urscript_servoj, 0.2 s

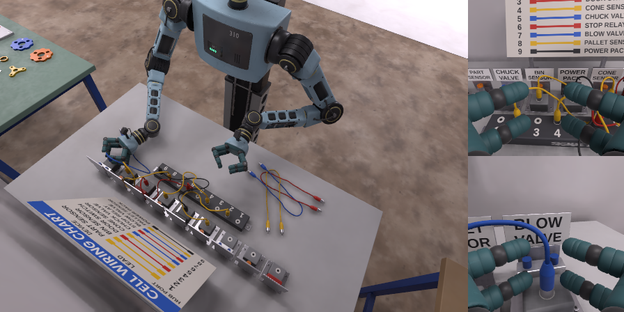R joints 12 25 -44 79 101 49 23, 600 -237 71, 98 -21 -1, -21 -98 2, 26, tips 19 -21 109, 19 22 109, -19 21 109, -19 -21 109. L joints -23 42 -29 137 127 52 -15, 443 207 182, 98 6 -19, 5 -100 -4, 29, tips 19 23 109, 19 -23 109, -19 -22 109, -19 23 110. Torso joints 770. Base. Camera 807 419 930, -49 -24 -84, -52 85 6
servoj([0.2044, 0.4415, -0.7611, 1.3734, 1.7687, 0.8482, 0.4062]) # right
rq_move(195) # right
set_thumb([0.019, -0.021, 0.109]) # right
set_index([0.019, 0.022, 0.109]) # right
set_middle([-0.019, 0.021, 0.109]) # right
set_ring([-0.019, -0.021, 0.109]) # right
servoj([-0.3978, 0.7364, -0.5024, 2.3846, 2.2172, 0.9163, -0.2658]) # left
rq_move(189) # left
set_thumb([0.019, 0.023, 0.109]) # left
set_index([0.019, -0.023, 0.109]) # left
set_middle([-0.019, -0.022, 0.109]) # left
set_ring([-0.019, 0.023, 0.110]) # left
set_torso([0.770])
set_base([0.000, 0.000, 0.0000])

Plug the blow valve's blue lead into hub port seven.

servoj([0.1874, 0.4483, -0.7597, 1.3981, 1.7705, 0.8572, 0.3968]) # right
rq_move(196) # right
set_thumb([0.019, -0.022, 0.109]) # right
set_index([0.019, 0.021, 0.109]) # right
set_ring([-0.019, -0.022, 0.109]) # right
servoj([-0.4464, 1.0029, -0.3934, 2.3527, 2.2189, 0.6031, -0.1253]) # left
rq_move(197) # left
set_thumb([0.019, 0.021, 0.108]) # left
set_index([0.019, -0.020, 0.108]) # left
set_middle([-0.019, -0.020, 0.108]) # left
set_ring([-0.019, 0.019, 0.108]) # left
set_base([0.000, 0.000, 0.0001])
